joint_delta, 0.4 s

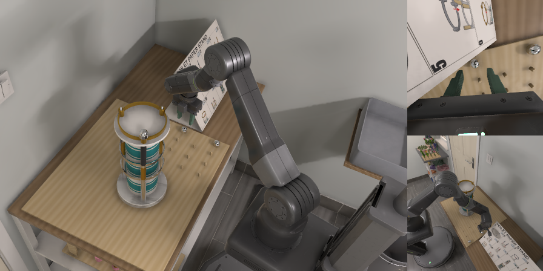R joints 21 62 71 0 47 -110, 587 -268 832, 0 0 -100, -100 0 0, 46. Torso joints 515. Base. Camera 39 702 2066, 27 -58 -76, -83 -54 11

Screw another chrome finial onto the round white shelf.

R500511500500488500500 B500500500
